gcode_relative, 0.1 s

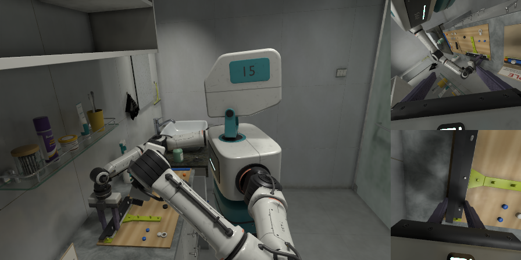R 603 -107 33, 0 -1 -100, -97 25 0, 50. L 382 168 426, 16 -86 -48, 38 51 -77, 128. Base. Camera 296 804 765, -11 -94 -33, -99 13 -7

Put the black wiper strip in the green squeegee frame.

T1 G91 G1 X0.0 Y0.0 Z-2.2 A0.0 B0.0 C0.0 S40.3
